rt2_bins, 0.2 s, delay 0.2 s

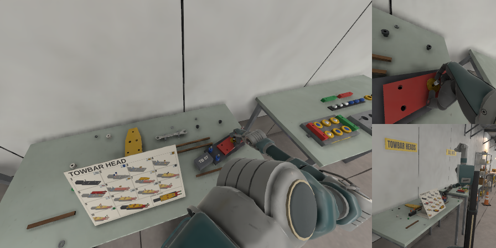R 216 -599 31, 12 8 -99, 60 -80 1, 20, tips 16 22 107, 17 70 108, 7 46 62, -10 43 56, -22 42 51. Base. Head -45 50. Camera 103 -61 752, 45 -45 -77, -71 -70 0

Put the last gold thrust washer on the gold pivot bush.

0 128 128 128 128 128 128 206 128 125 129 127 133 130 128 128 128 128 128 128 128 128 128 128 128 128 128 128
